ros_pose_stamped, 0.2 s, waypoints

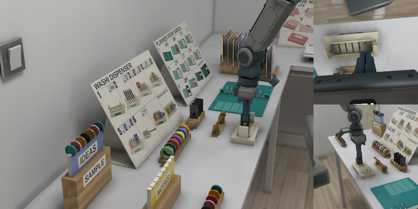R 377 -80 869, 0 0 -100, 18 98 0, 2. Camera 428 1382 1515, 16 -91 -38, -98 -17 -1
pose: {position: {x: 0.3768, y: -0.0803, z: 0.8691}, orientation: {x: 0.089, y: 0.996, z: -0.002, w: 0.001}}
gripper: {position: 0.0017}

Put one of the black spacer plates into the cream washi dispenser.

pose: {position: {x: 0.3761, y: -0.0800, z: 0.8637}, orientation: {x: 0.089, y: 0.996, z: -0.002, w: 0.001}}
gripper: {position: 0.0000}
